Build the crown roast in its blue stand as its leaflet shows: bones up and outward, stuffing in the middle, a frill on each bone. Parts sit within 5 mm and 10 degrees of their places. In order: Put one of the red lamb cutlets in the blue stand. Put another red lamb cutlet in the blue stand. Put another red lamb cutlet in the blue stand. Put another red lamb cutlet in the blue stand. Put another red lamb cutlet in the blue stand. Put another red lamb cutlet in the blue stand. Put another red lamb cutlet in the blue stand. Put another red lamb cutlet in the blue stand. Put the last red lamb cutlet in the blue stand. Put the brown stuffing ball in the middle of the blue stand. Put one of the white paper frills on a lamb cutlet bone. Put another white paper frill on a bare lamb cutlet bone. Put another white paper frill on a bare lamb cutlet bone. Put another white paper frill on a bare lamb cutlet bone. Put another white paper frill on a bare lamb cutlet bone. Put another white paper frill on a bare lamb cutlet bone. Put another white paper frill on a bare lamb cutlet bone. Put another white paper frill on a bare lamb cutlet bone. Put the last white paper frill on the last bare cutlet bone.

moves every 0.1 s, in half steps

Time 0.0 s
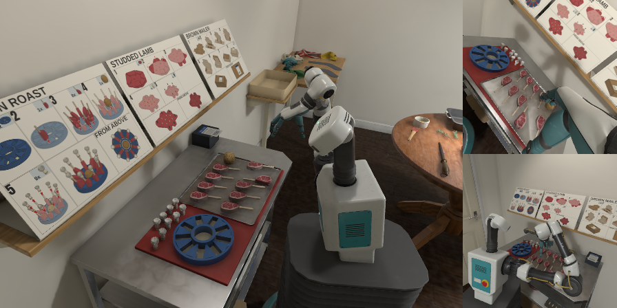C533 R562647515500600500400500508096t515488623i521606624m504606625r487607622l472604602e612652563

R501494496
R501492496e489502502
R502484494e492496502
R503474495e492486502
R503464495e488476504
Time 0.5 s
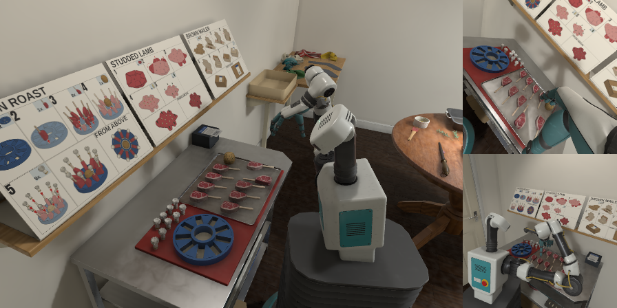C533 R562644515500600500400500508096t515488623i521606624m504606625r487607622l472604602e613650563

R503458495502500501500e487470506
R502450494e499458502
R503444492e521446497
R500436493e546432492
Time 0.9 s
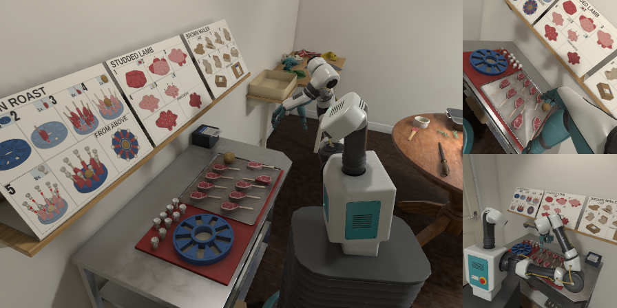C533 R563636515500600500400500508096t515488623i521606624m504606625r487607622l472604602e616640563

R500440493e529438495
R500444493499500502500e509450501
R499450494e501458503
R497452498e502460501
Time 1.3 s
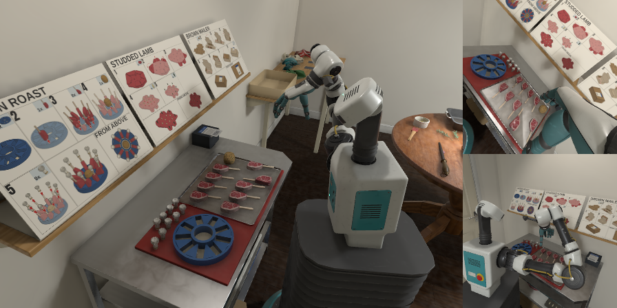C533 R563626515499600500400499508096t515488623i521606624m504606625r487607622l472604602e623626562

R498456496e498462503
R499456494e495462504
R499454494e504456501
R497458493e498462503
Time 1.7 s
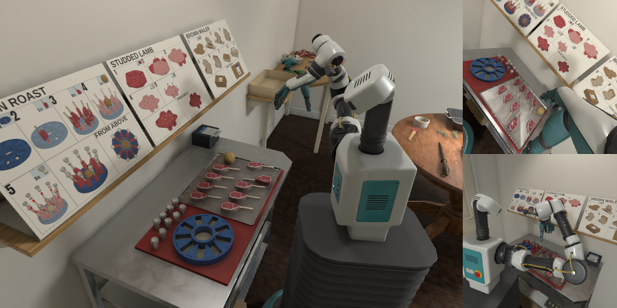C533 R563617515499600500400499508096t515488623i521606624m504606625r487607622l472604602e626617561

R498458496e495464504
R498458496e501462503
R496458495e502462501
R497458493e499462502
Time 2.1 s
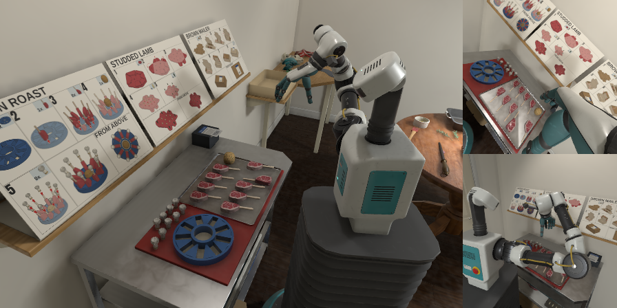C533 R563608515499600500400499508096t515488623i521606624m504606625r487607622l472604602e628608561

R496456495e498462503
R498456496e498462503
R496456495e498462503
R496458495e495464504
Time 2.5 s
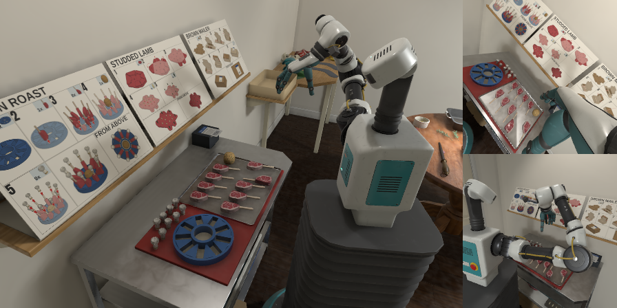C533 R563600515499600500400499508096t515488623i521606624m504606625r487607622l472604602e630598560

R496458495501500498500e495464504
R496454495e499458502
R496452495e496458502
R496450495e495460504
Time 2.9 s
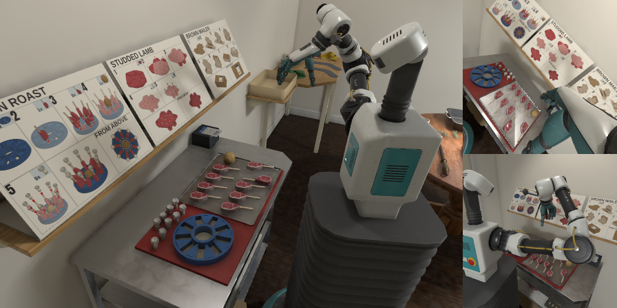C533 R563592515500600500400500508096t515488623i521606624m504606625r487607622l472604602e632588560

R496452495e491464506
R495450497e495460504
R493454496e492464505
R493452496e495462504
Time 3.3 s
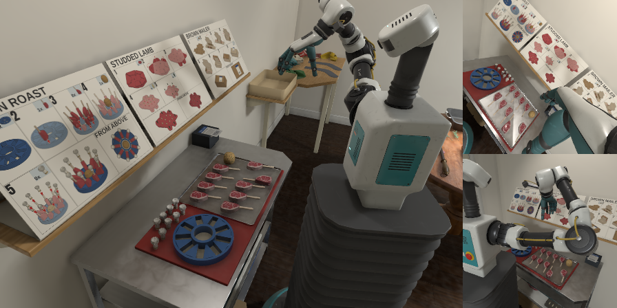C533 R563583515500600500400500508096t515488623i521606624m504606625r487607622l472604602e633578559

R494456494e486470507
R496462495e470484514
R496470495e457500518
R494480494e468502513
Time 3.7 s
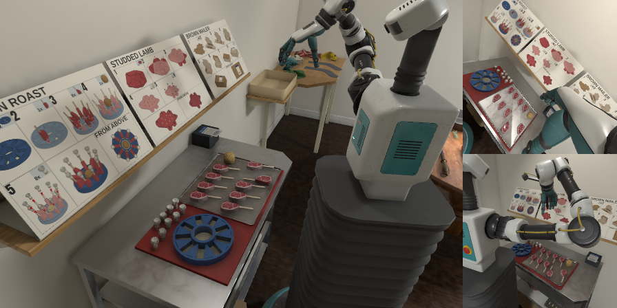C533 R563575515500600500400500508096t515488623i521606624m504606625r487607622l472604602e630572561

R494490494e485502505
Re494504501
hold
hold
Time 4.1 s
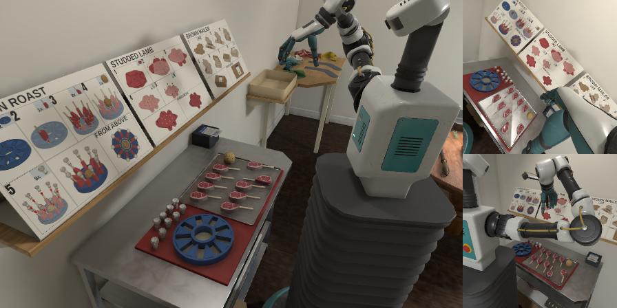C533 R563575515500600500400500508096t515488623i521606624m504606625r487607622l472604602e629571561

hold
hold
B499502501
B497507503
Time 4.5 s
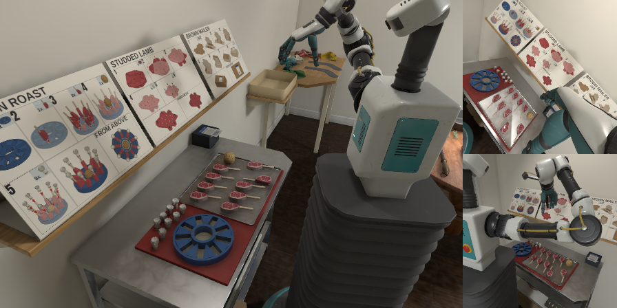C533 R563575515500600500400500508096t515488623i521606624m504606625r487607622l472604602e629571561

B493515507
B490524511
B486533515
B483539518
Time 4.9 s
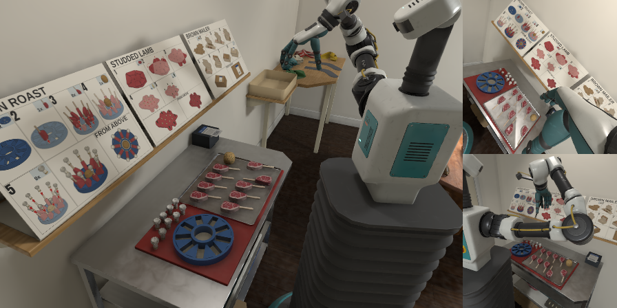C533 R563576505500600500400500505096t515488623i521606624m504606625r487607622l472604602e630570551

B480545521
B479548523
B478550524
B478549523
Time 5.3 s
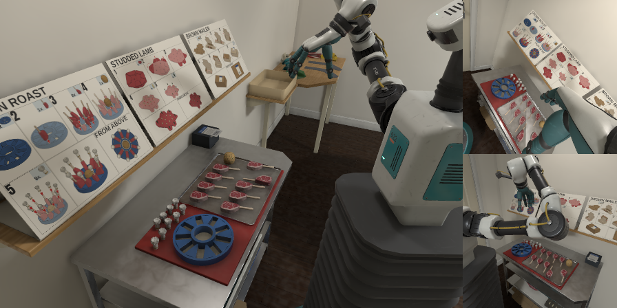C533 R567575479500600500400500499096t515488623i521606624m504606625r487607622l472604602e629571532

B478549523
B479546522
B481543520
B484537517
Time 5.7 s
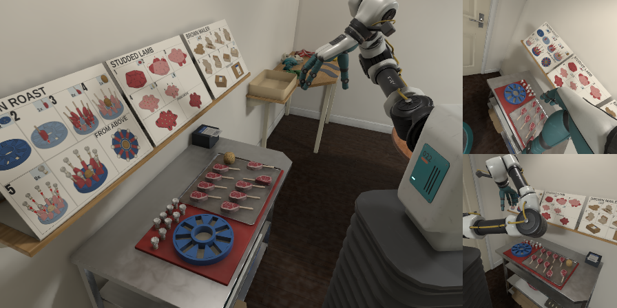C533 R571575459500600500400500493096t515488623i521606624m504606625r487607622l472604602e629572513

B487529514
B491521510
B495512506
hold
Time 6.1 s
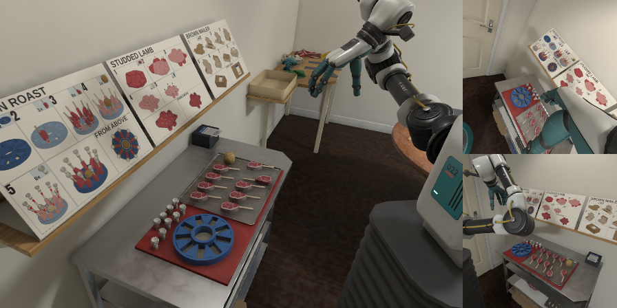C533 R574574445499600500401499489096t515488623i521606624m504606625r487607622l472604602e629572504

hold
hold
hold
hold
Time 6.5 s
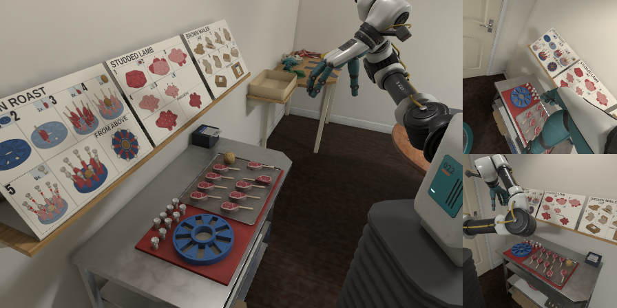C533 R574575446500600500401500489096t515488623i521606624m504606625r487607622l472604602e630572503

hold
hold
hold
hold
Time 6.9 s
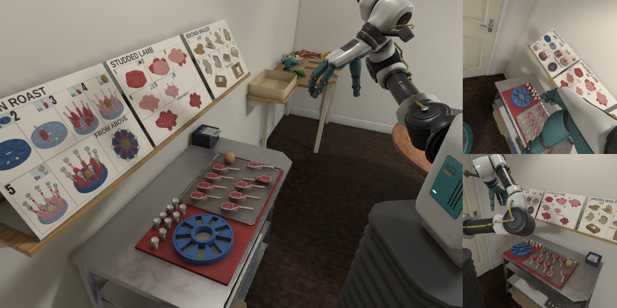C533 R574575445500600500401500489096t515488623i521606624m504606625r487607622l472604602e630571503

hold
hold
R495496492
R492496490498502499500
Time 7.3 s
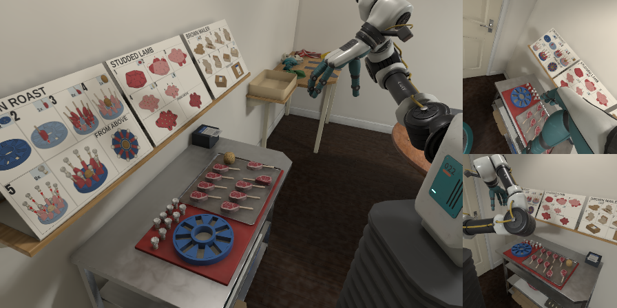C533 R574575445500600500401500489096t515488623i521606624m504606625r487607622l472604602e630571503

R484498487494502501500
R475500484490504501500
R465502480487504501500
R458504477484508502500
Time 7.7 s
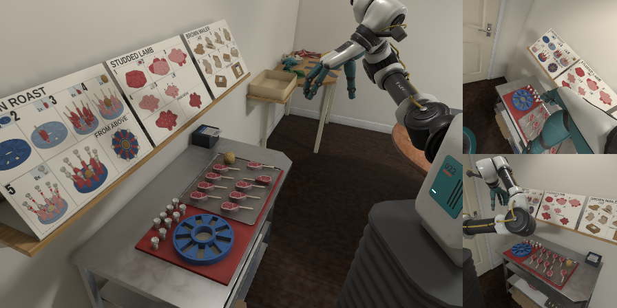C533 R571576444499600495400499491096t515488623i521606624m504606625r487607622l472604602e628572503

R452508471480508501500
R444512468476510501500
R436514466473512501500
R431518462471514500500
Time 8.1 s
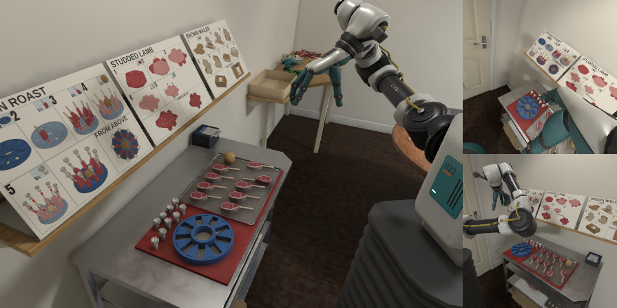C533 R561579439498598480400497497096t515488623i521606624m504606625r487607622l472604602e623574504

R429522463467514500500
R427528462462516499500e454542501
R421534460461518498500e463540498
R423540464460522495500e478526497
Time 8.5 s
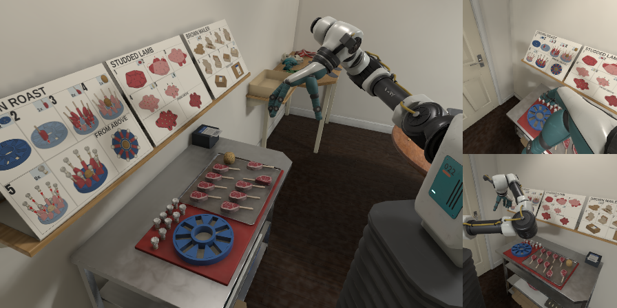C533 R545586431495589455401500510096t515488623i521606624m504606625r487607622l472604602e617579503

R424542462457522496500e475540498
R425550465456524495500e479546499
R429556470454526494500e483546496
R434562473452526493500e488546497
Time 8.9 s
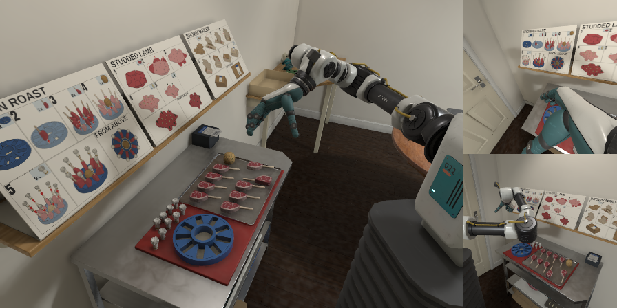C533 R530596424489571430404509525096t515488623i521606624m504606625r487607622l472604602e612587503

R439570480451526492500
R447574487452528490500
R455580492452530490500
R464584496450530489500
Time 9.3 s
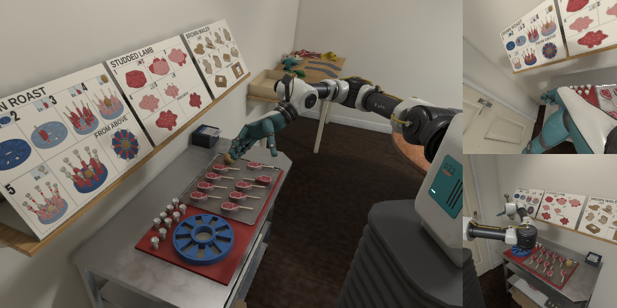C533 R518611421477543413411527537096t515488623i521606624m504606625r487607622l472604602e612598502

R477584502453528488500
R486586507455526488500
R497588512455526488500
R509588515457526489500
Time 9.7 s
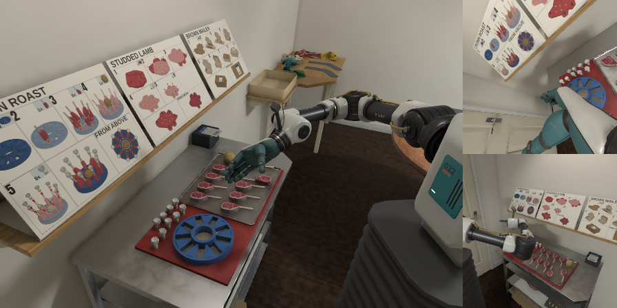C533 R515628423463515409421547540096t515488623i521606624m504606625r487607622l472604602e617609501

R519584519459526490500
R526580522461524491500
R535576523462522489500
R542570523464520489500
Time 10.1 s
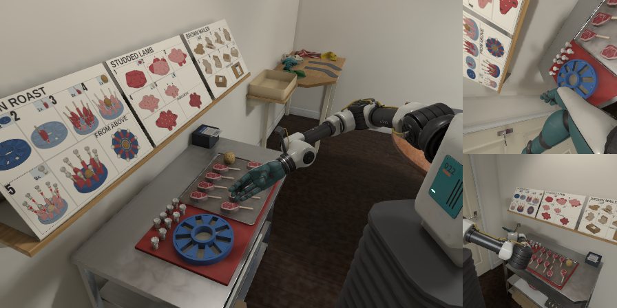C533 R518642427449494414430561537096t515488623i521606624m504606625r487607622l472604602e625616499

R548564522468518491500
R549556520470516495500
R551550521473516494500
R549544520476514494500
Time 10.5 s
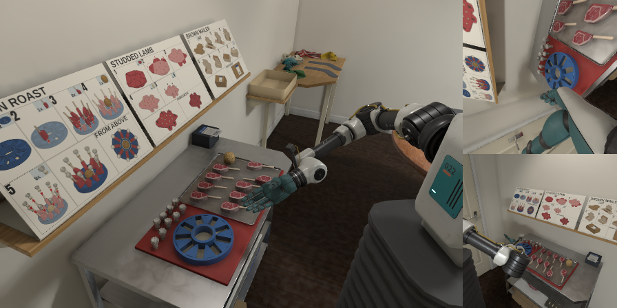C533 R529656434437477426439574529096t515488623i521606624m504606625r487607622l472604602e634619498

R548540517477512495500
R545532515481510497500
R541526515483508496500
R536520511486506496500
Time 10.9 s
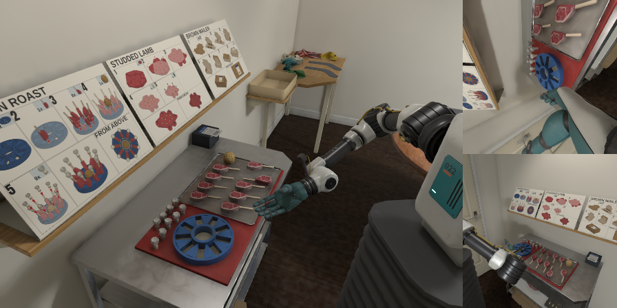C533 R538664438431469435443579522096t515488623i521606624m504606625r487607622l472604602e641619497

R528514509489506498500
R520510506491504499500
R512506503
R506502499498502499500
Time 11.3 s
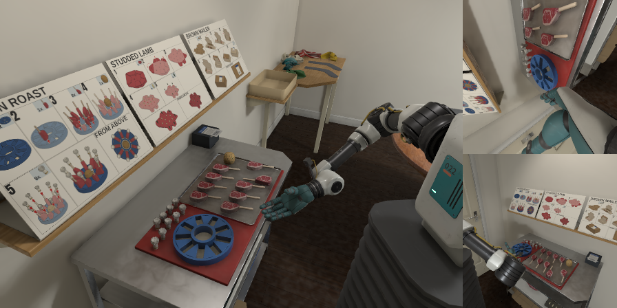C533 R543666440428465439445581519096t515488623i521606624m504606625r487607622l472604602e644619497

hold
hold
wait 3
R496496495
hold
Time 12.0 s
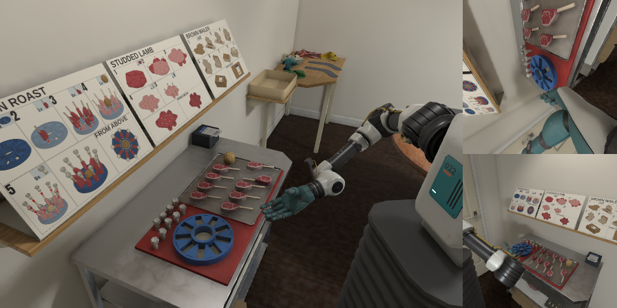C533 R543666440428466440445581519096t515488623i521606624m504606625r487607622l472604602e645619497

R498496496
hold
hold
Rm500499500
Ri498500500m500488501r500494501l500499500
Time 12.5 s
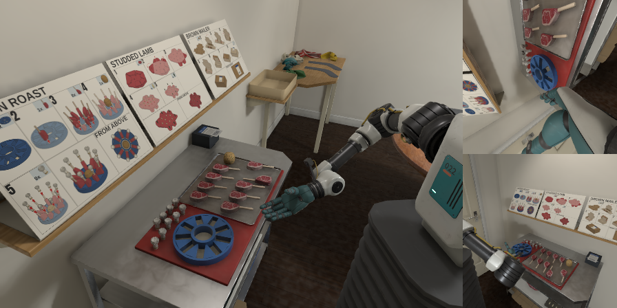C533 R543666440428465440445581519096t515488623i521606624m504605625r487607622l472604602e645619497

Ri496500500m500457488r500467498l502482507
Ri495500500m501442464r502439474l505451500
Rm502457455r502446453l507438474
Ri498500500m502481466r504471452l505457454
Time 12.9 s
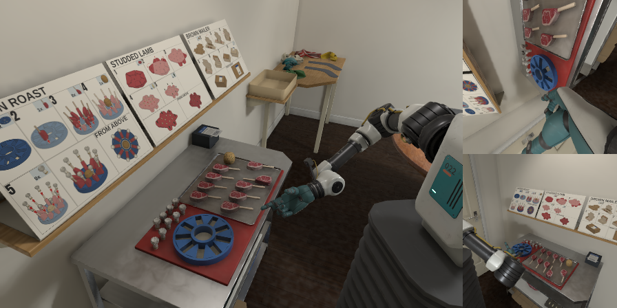C533 R543666440428465440445581519072t515488623i516604624m505546586r490542586l477543591e645619497

Rm501496486r502495473l503486462
Rm500498493r500499491l501500481
Rm500500495r500500495l501501493
R499500502493504500500t500510501i500490501
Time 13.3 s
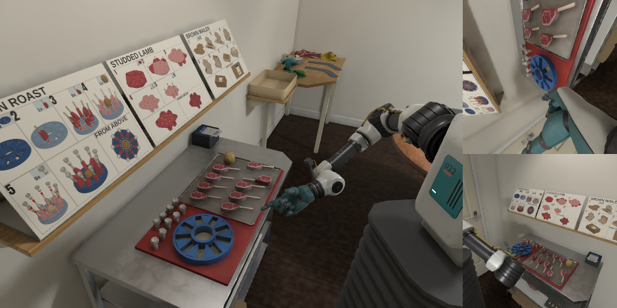C533 R543666440428465440445581519071t515488623i515605624m506544575r490540568l479539560e644619497

R500504514480514501500t500512501i500489501
R503508528466526501500t500514501i500487501
R506512538452534500500t500512500i500487500
R508514543442540501500t500513500i500487500
